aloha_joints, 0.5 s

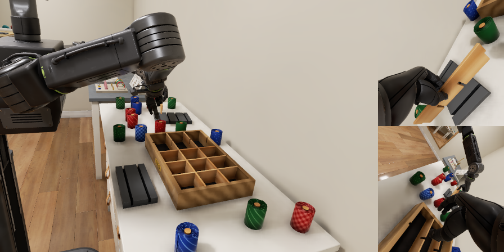R joints 116 28 -116 119 90 -30 -2, 427 37 179, 26 0 -96, -1 100 0, 42, tips 12 12 105, 20 67 105, 5 67 105, -8 34 56, -18 33 50. L joints 90 75 -99 100 61 -49 21, 555 419 116, 6 25 -97, -98 19 -1, 0, tips 13 -34 104, 21 -46 106, 6 -46 105, -8 -34 49, -18 -33 44. Torso joints 722. Base. Camera 204 -827 488, 36 86 -36, 93 -36 9
[1.569, 1.311, -1.727, 1.746, 1.067, -0.859, 0.364, 0.00, 0.013, -0.034, 0.104, 0.021, -0.046, 0.106, 0.006, -0.046, 0.105, -0.008, -0.034, 0.049, -0.018, -0.033, 0.044, 2.031, 0.481, -2.031, 2.078, 1.565, -0.515, -0.035, 0.52, 0.012, 0.012, 0.105, 0.020, 0.067, 0.105, 0.005, 0.067, 0.105, -0.008, 0.034, 0.056, -0.018, 0.033, 0.050, 0.722, 0.000, 0.000, 0.000]

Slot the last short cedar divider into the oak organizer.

[1.595, 1.212, -1.712, 1.882, 1.193, -0.839, 0.144, 0.00, 0.020, -0.074, 0.076, 0.014, -0.023, 0.093, 0.003, -0.026, 0.092, -0.008, -0.034, 0.048, -0.018, -0.034, 0.043, 2.030, 0.480, -2.032, 2.077, 1.562, -0.514, -0.033, 0.52, 0.013, 0.012, 0.105, 0.020, 0.067, 0.105, 0.005, 0.067, 0.105, -0.008, 0.034, 0.055, -0.018, 0.033, 0.050, 0.722, 0.000, 0.000, 0.000]
